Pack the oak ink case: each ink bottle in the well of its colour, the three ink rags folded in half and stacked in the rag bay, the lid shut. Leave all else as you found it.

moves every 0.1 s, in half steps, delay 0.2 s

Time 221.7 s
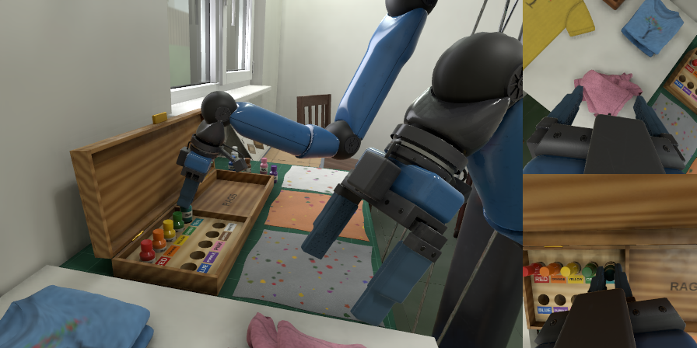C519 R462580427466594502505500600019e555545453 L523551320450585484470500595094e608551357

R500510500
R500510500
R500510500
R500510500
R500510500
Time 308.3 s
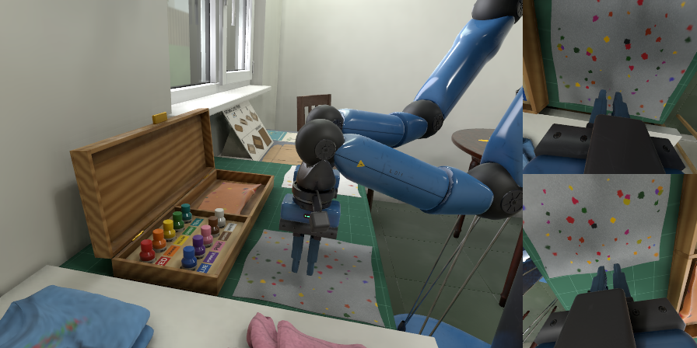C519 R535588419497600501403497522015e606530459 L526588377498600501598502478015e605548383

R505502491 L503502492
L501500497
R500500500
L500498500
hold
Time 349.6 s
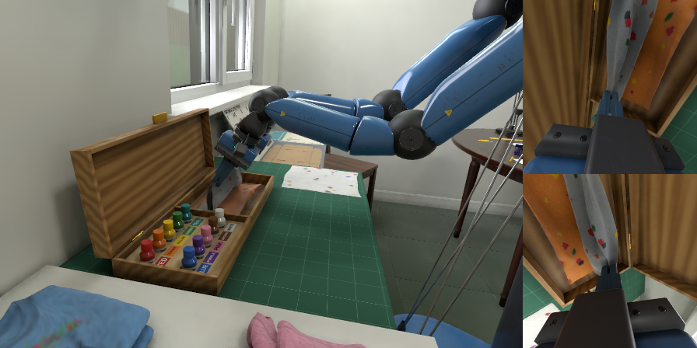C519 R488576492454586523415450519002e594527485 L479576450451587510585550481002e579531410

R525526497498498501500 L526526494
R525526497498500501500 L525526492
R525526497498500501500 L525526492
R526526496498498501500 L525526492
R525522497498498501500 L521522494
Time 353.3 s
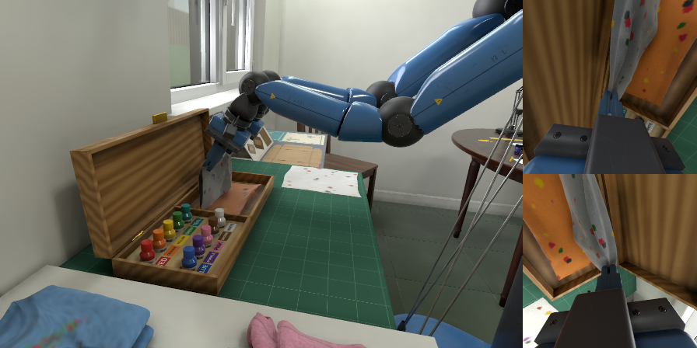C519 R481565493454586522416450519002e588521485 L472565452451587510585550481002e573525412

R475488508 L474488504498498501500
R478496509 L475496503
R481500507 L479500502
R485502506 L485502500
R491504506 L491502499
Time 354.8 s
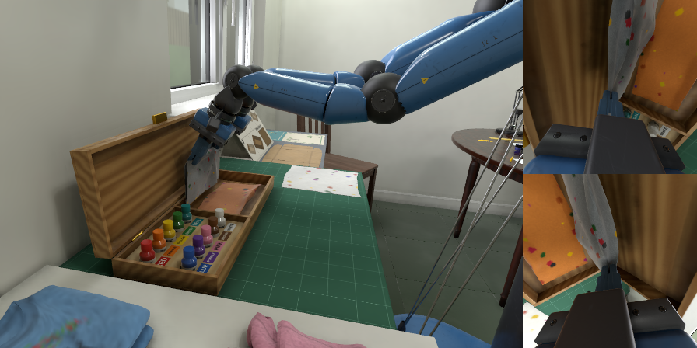C519 R472563495455586523415450519002e578508486 L463563453451587509585550481002e564514415

hold
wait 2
R501506502 L501506497
R501514502 L501514497
R504520500 L503522497
R509524501 L507524497
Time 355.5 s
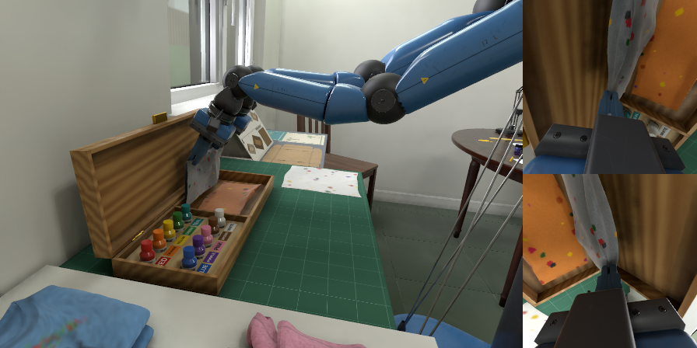C519 R472563495455586523415451519002e578508486 L463563453451587509585550481002e564514415

R519526499 L517524495
R526522496 L526522494
R530522495 L529522493
R531522496498500501500 L530520490
R529522497 L529522491
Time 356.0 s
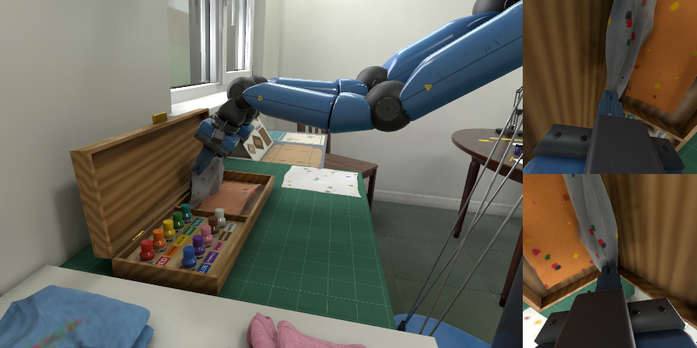C519 R475570494455586523415450519002e582513485 L466570453451587509585550481002e568519414

R529522497500500500500 L528522493
R529522497 L528522493
R528522495500500500500 L529522493
R530522495 L529522491500500500500
R530522495498500501500 L529522491
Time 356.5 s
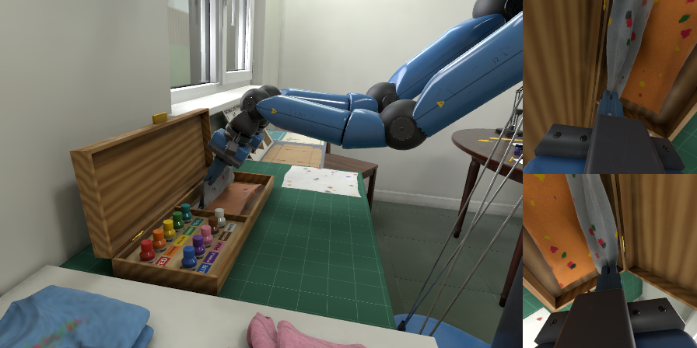C519 R483576493454586522415450519002e590523485 L474576451451587509585550481002e575527412

R529522497 L529522493
R529524497500498500500 L529522493
R530524495 L528522493
R530522495500500500500 L528522493
R529522497 L529522493
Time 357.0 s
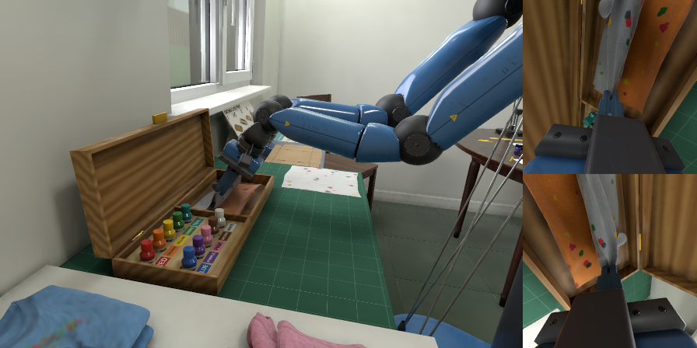C519 R491582491454586521415450519002e598530485 L481582449451587510585550481002e582533409

R528522495498500501500 L529522491
R526518496 L527520492
R525518497 L523516493
R519514499500500500500 L517514495
R514510499 L513512495500502500500
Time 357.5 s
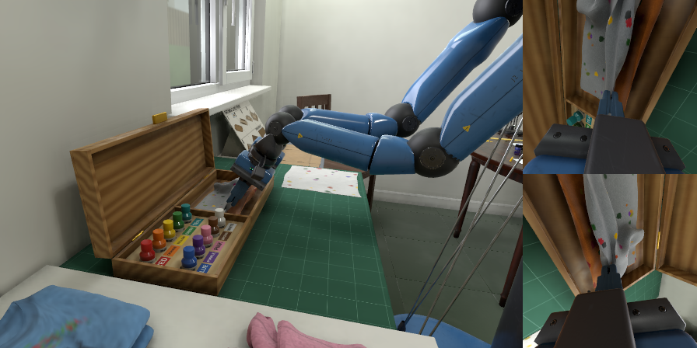C519 R498588489453586520416450519002e605536485 L489588448451587510585550481002e589538406

R511508500 L509506496
L506504498
R503502501500500500500
L501500497
hold
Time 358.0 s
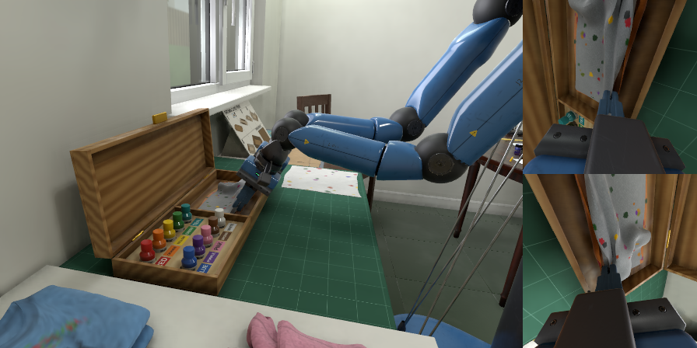C519 R501590489453586519416450519002e608538485 L492590447451587511585550481002e592540405

hold
R501498502500500500514 L501500497500498500514
R501498502500500500513 L501500497500498500513
hold
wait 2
R502500499
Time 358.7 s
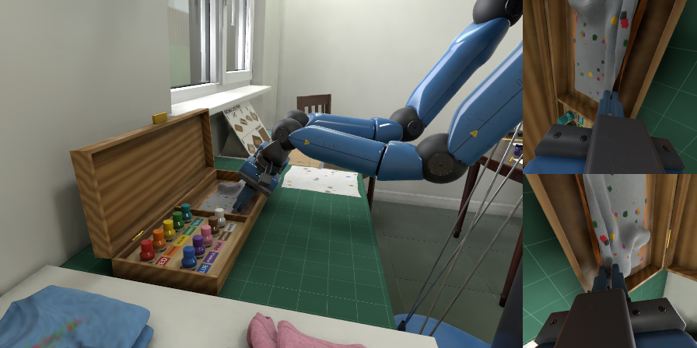C519 R501590489453586519415450519016e608538485 L492591447451587510585550481002e592540405

hold
hold
hold
hold
hold
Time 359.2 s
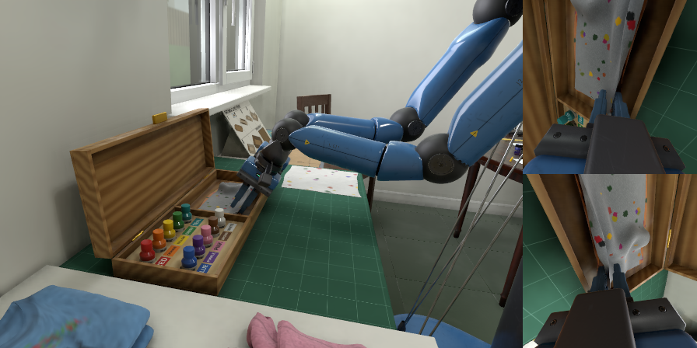C519 R502590489453586519416450519015e609538485 L492591447451587510585550481015e592541405

R504492499499500498500 L504492500
R507486497497498497500 L508486499499500496500
R513480495494498496500 L514480497500502494500
R517476493493498494500 L516474498500502494500
R516474492495498493500 L518474497499500492500
R517474493495498493500 L516474498499500492500
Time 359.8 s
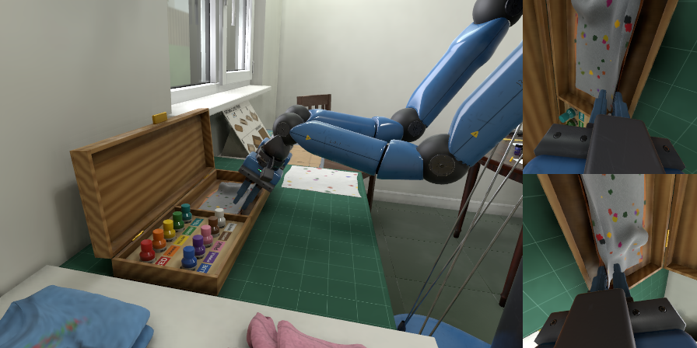C519 R504587488455588516414453520015e609539486 L494587446454588510586547480015e592541405

R515476494493498494500 L514476497500500494500
R511480496496498495500 L512480497498500494500
R509484494497498497500 L510484498499500496500
R507488495497498497500 L508488499
R504494499 L506494498499500498500
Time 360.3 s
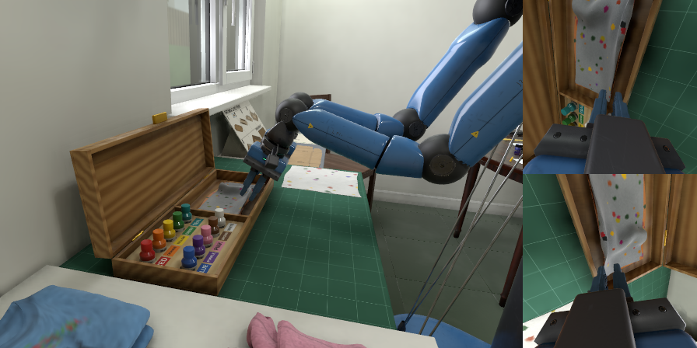C519 R507581486459591511411458520015e610539486 L498581445459591509589542480015e593541405

R502496499 L502496499
R502498499
hold
hold
R489500504 L491500506
R476502510501500502500 L478502511501500502500
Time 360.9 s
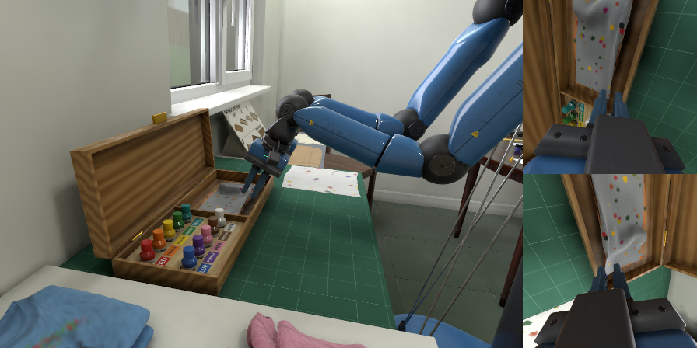C519 R508580486460591510411459520015e610539486 L499580445460591509589541480015e593541405

R465504514501500504500 L465504514501500504500
R455504518500500506500 L454504518502500506500
R447504523501500508500 L447504523503500507500
R441506525501500508500 L441506525502500510500
R441512524502500510500 L439512524502500510500
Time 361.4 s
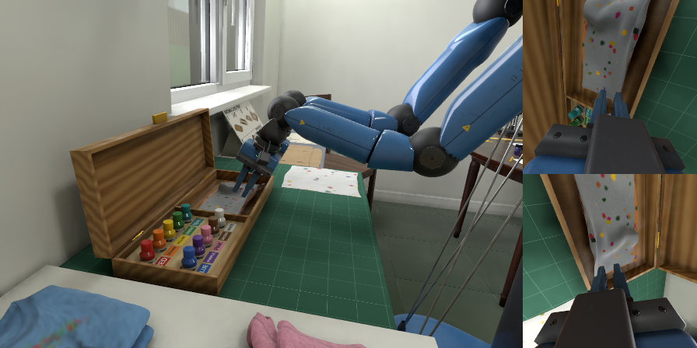C519 R501580489458590510412457519015e605536487 L492581448458590510588543480015e587537407

R442518521502500510500 L442518523501500508500
R453526517 L454526518502500506500
R466528511 L467530513
R477526507 L477528507
R484522504 L486522503
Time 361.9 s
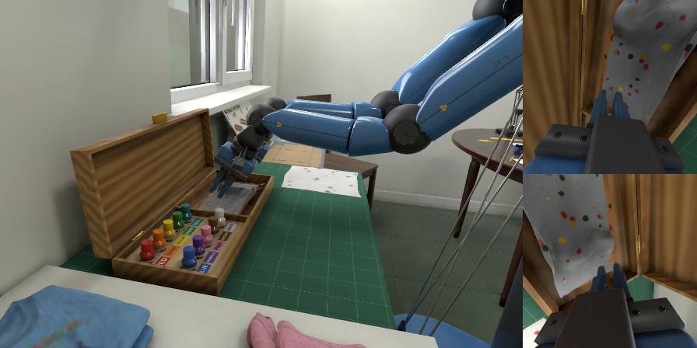C519 R485585495452587511415451519015e593527489 L476585455452587511585549481015e576527413

R492516501 L492516501
R496510501 L496510500
R498504501 L497504499
hold
R500500500
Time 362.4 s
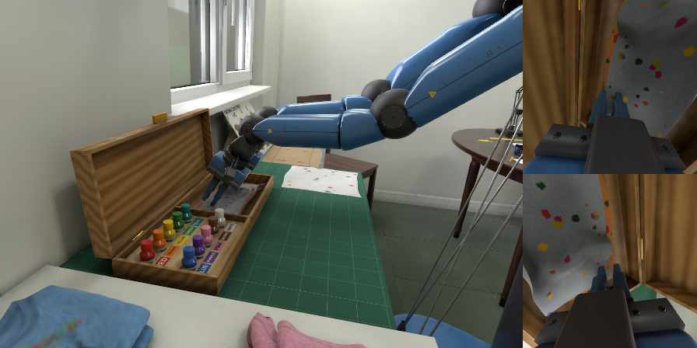C519 R481591496452587511415450519015e587520490 L472591456452587511585550481015e571521415

hold
hold
hold
L500502500
R500500500 L500504500
R500502500 L500504500
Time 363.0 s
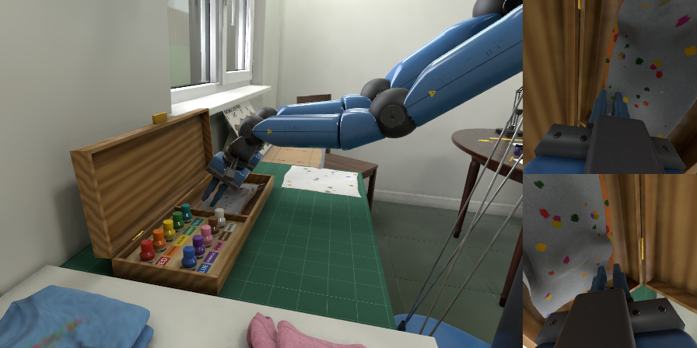C519 R481591496452587511415450519015e587520490 L472591456452587511585550481015e570521415

L502506499
L502506499
L502508499
R500502500 L500510500
hold
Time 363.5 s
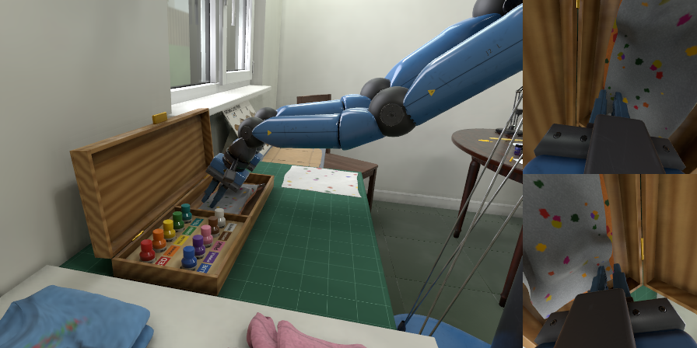C519 R481591496452587511415450519015e587519490 L472592456451587511585550481015e570521415

hold
R498504501
R500506500
hold
R500506500
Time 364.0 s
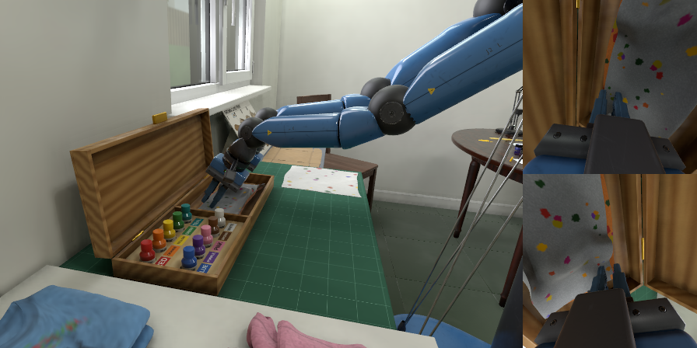C519 R481592496452587511415450519015e586519490 L472592456451587511584550481015e569520416

R499506503
R502504506
R504504509
R505504513
R506504515
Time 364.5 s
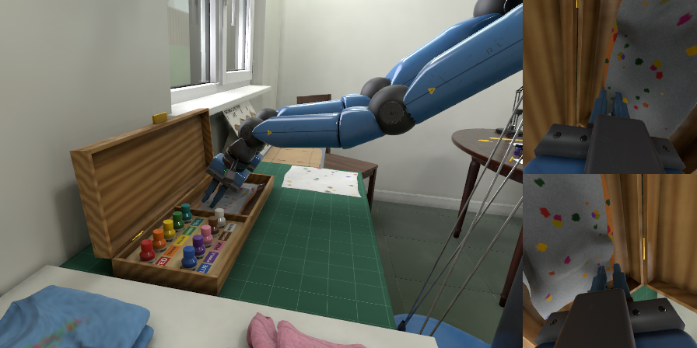C519 R481592496451587511415450519015e587520490 L472592456451587511584550481015e569520416

R506506515
R505506513
R504504511
hold
hold
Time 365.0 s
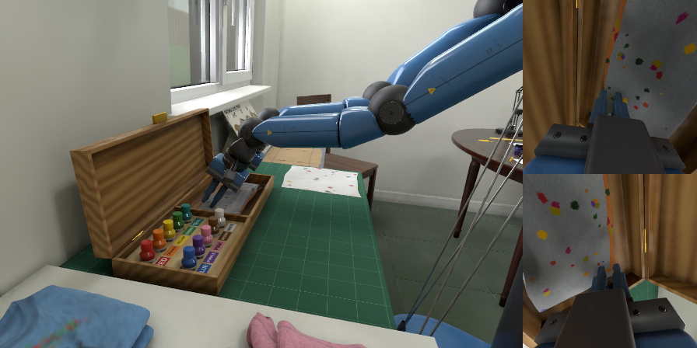C519 R483592499451587511415450519015e589522491 L472592456451587511584550481015e569520416

hold
R501494502502500499529 L504498499500500500529
R504482500 L506486500
R506464500 L506468500
R513450499 L511450500500500500500
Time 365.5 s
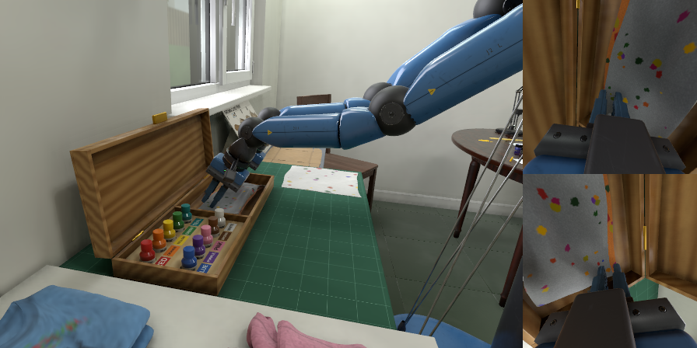C519 R483591500452587512415450519015e590523492 L472592456451587511584550481015e570521415

R528444506499500498500 L528444506499500498500
R543444517498500494500 L545444516498500494500
R558466533496502491500 L559466530498500490500
R569492544497502488500 L570492541497500488500
R573506548497500486500 L577504547497500486500
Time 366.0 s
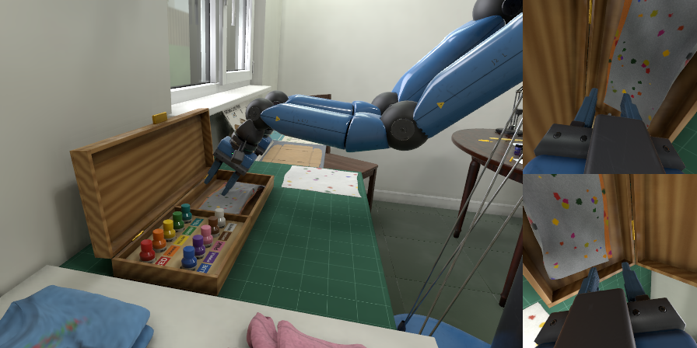C519 R489579502453588511414452519044e597530492 L478580457453588511585548481044e577528414

R576506550497500486500 L577504547497500486500
R577506549497500486500 L576504545497500486500
R577506549499500486500 L576504545497500486500
R575504548499500486500 L576504545497500486500
R575506548497500486500 L576506545497500486500
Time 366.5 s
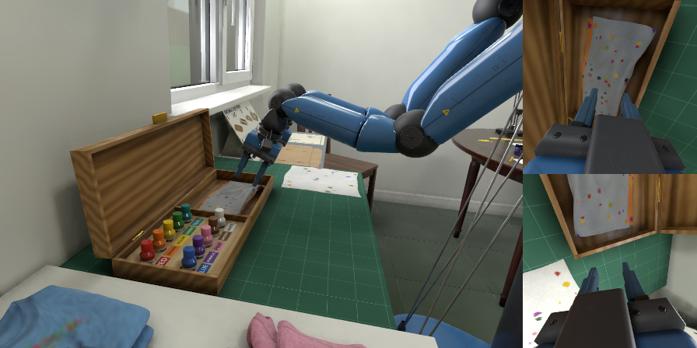C519 R509578514464593509410463521044e609538497 L498579469464593508591537480044e585532418

R576506550497500486500 L579506546497500486500
R576506550497500486500 L577506547497500486500
R576510550497500486500 L576508545497500486500
R576512550499500486500 L576510545497500486500
R575514548498500484500 L575514543499500486500
